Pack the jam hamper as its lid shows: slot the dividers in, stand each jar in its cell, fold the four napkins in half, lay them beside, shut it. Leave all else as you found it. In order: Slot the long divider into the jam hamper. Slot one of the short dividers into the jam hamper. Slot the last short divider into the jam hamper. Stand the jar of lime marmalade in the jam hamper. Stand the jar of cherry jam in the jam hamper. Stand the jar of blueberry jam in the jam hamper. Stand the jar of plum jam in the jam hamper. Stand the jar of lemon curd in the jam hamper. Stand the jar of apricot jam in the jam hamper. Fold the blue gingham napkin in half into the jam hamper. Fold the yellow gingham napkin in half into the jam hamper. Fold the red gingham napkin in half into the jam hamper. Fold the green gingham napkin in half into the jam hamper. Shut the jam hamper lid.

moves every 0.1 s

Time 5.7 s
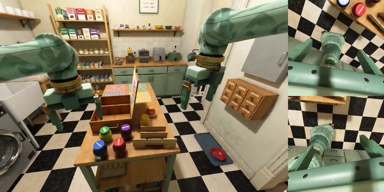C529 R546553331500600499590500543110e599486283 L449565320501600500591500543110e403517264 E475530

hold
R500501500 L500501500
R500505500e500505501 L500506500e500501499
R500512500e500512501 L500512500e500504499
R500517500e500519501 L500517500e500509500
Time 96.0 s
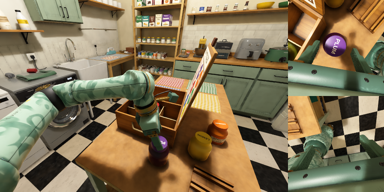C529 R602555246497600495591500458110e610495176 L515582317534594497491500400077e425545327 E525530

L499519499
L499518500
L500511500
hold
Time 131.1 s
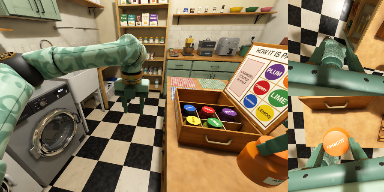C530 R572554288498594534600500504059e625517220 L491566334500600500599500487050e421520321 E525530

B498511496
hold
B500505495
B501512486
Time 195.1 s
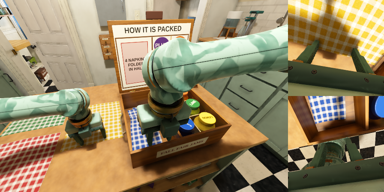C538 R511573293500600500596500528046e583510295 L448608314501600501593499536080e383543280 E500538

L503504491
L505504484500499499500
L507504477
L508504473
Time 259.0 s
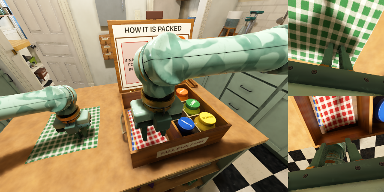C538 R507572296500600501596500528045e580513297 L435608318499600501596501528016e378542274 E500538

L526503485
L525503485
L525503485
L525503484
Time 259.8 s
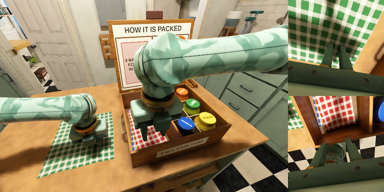C538 R507572296500600501596500528045e580513297 L456607306499600501596501528016e387541284 E500538

L525503485
L523503486
L521503487
L517503489
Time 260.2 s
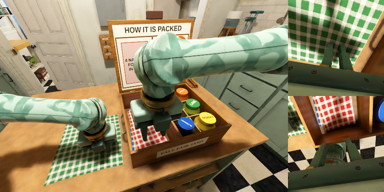C538 R507572296500600501596500528045e580513297 L464607301499600501596501528016e393540289 E500538

L513503491
L508503494
L504503496
hold
hold
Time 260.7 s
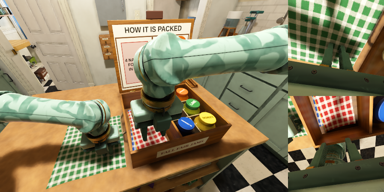C538 R507572296500600501596500528045e580513297 L466607300499600501596501528016e396540291 E500538

L501495499
L498487502500500499506
L490483512
L482484521500500500507
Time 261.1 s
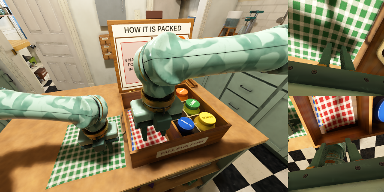C538 R507572296500600501596500528045e579513297 L465603302500600501596500528022e393537289 E500538

L478489528
L477493530500500500505
L477496529
L477496529500500500506
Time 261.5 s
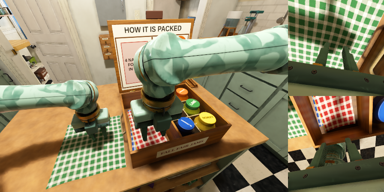C538 R507572296500600501596500528045e580513297 L455600314500600500596500528032e389536285 E500538

L477496529
L478496529500500501504
L479496527
L481496524501500500503
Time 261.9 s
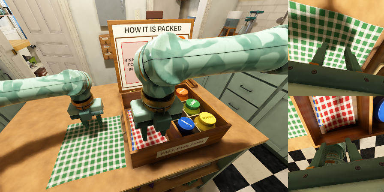C538 R507572296500600501596500528045e580513297 L446598326500600499596500527042e387537284 E500538

L485497519501500500500
L489498514
L494499508
hold
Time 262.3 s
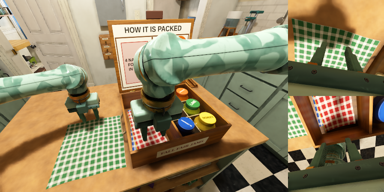C538 R507572296500600501596500528045e580513297 L441598333500600500596500527045e387537284 E500538

hold
hold
R491500498e491502503
R480500495e480501505
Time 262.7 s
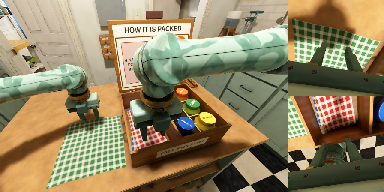C538 R506572296500600501596500528045e578513297 L441598333500600500596500527045e387537284 E500538

R469500493e469500506
R462499492
R458500491
R458500491
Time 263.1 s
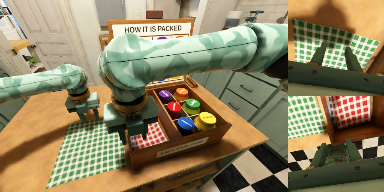C538 R493572293501600500596499528045e563512299 L441598333500600500596500527045e387537284 E500538

R458500491
R458500491
R458501491
R458504492e460507494
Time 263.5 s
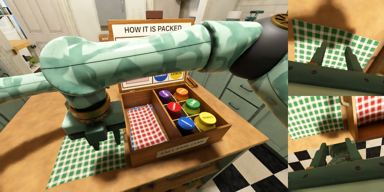C538 R473572289501600500596499528045e545511297 L441598333500600500596500527045e387537284 E500538

R463513494
R468523496
R476533499
R482537501
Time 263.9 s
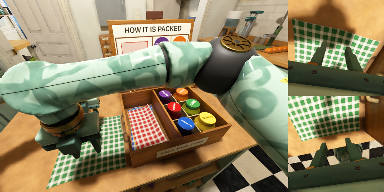C538 R460581287501600500596499528045e531519295 L441598333500600500596500527045e387537284 E500538

R486536502
R488533502
R490527502
R492520501
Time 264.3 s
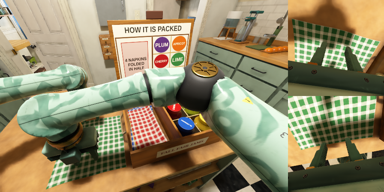C538 R454595288501600500596499528045e525528295 L441598333500600500596500527045e387537284 E500538

R496511501
hold
hold
hold
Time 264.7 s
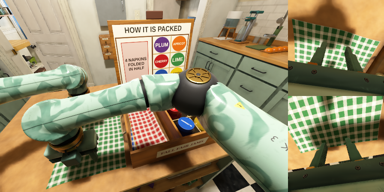C538 R453598288500600501596500528045e524530295 L441598333500600500596500527045e387537284 E500538

hold
hold
hold
R501499500
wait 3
R500503499500501500500 L500502500
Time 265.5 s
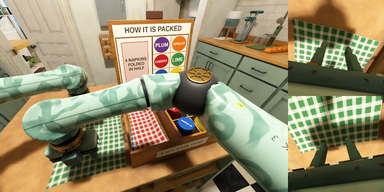C538 R453598289500600501596500528045e525530295 L441598333500600500596500527045e387537284 E500538

R500506498 L500505500500501500500
R499509497500501500500 L501509501
R499511497500501500500 L501511501500501500500
R499512497 L501512500500501500500
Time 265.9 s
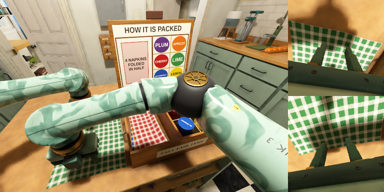C538 R453601288500600500596500527045e524532295 L441601333500600500597500526045e388539285 E500538

R500511497500501500500 L501512500
R500512498500501500500 L501511500500501500500
R500512498e500512501 L500511500
R500509499e500512501 L500509500
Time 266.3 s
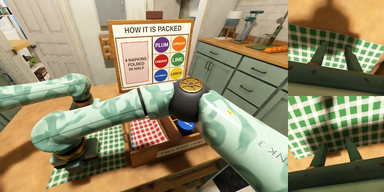C538 R453607287500600500597500526045e523536295 L441607334500600500597500525045e388542285 E500538

R500506499 L500506500
hold
hold
hold
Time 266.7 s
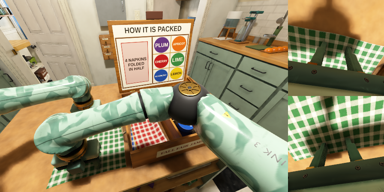C538 R453608287500600500597500525045e523538295 L441608334500600500597500525045e388543285 E500538

R500502499500500500494 L500502500500500501494
hold
hold
L499502499500500500500
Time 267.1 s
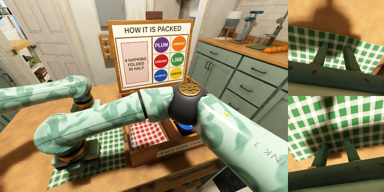C538 R453608287500600500597500525039e523538295 L442608334500600500597500525039e388543285 E500538

R500502500500500500495 L499502499500500500496
hold
hold
hold
R500502500500500500495 L499502500500500501495
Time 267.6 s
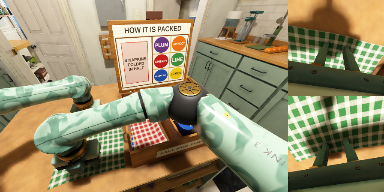C538 R453608287500600500597500525031e523538295 L441608334500600500597500525031e388543285 E500538

hold
hold
hold
R500502500500500500495 L499502499500500500495
hold
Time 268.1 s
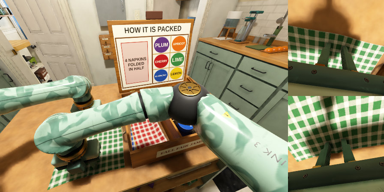C538 R453608287500600500597500525027e523538295 L442608334500600501597500525027e388543285 E500538

hold
hold
R500502500500500500495 L499502500500500501495
hold
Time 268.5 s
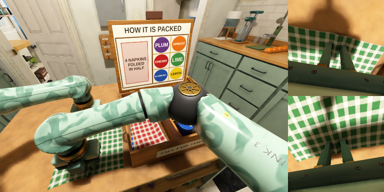C538 R453608287500600500597500525022e523538295 L442608334500600501597500525022e388543285 E500538

hold
hold
R500502499501500500494 L499502499499500500495
hold
hold
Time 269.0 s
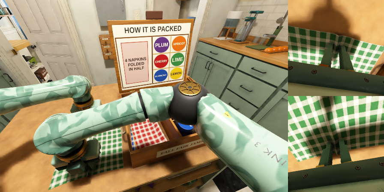C538 R453608287500600501597500525017e523537295 L442608334500600500597500525017e388543285 E500538

hold
R500502500499500500496 L499502499500500501495
hold
hold
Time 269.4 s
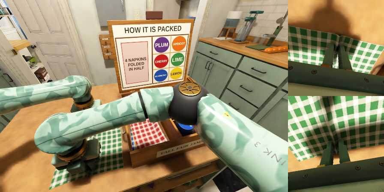C538 R453608287500600500597500525014e523538295 L442608334500600500597500525013e388543285 E500538

L499502500500500500500
R500502500501500500495 L499502500500500500496
hold
hold
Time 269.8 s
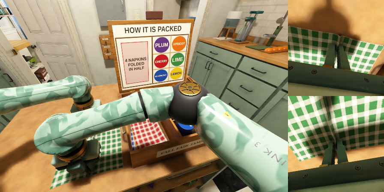C538 R453608287500600501597500525008e523537295 L442608334500600500597500525008e388543285 E500538

hold
R500502500500500499497 L499502499500500500497
hold
R500502500500500500505 L500502499500500501505
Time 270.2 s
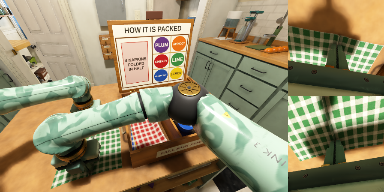C538 R453608287500600500597500525002e523537295 L441608334500600501597499525002e388543285 E500538

hold
R500502500500499500495 L500502499499500500495
hold
R500502500500500500500 L500502499500500500500
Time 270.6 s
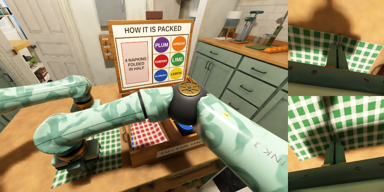C538 R453608287500600500597500526002e523538295 L441608334500600500597500525002e388543285 E500538

hold
hold
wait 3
R500495500 L500496499
R500488500 L500489499
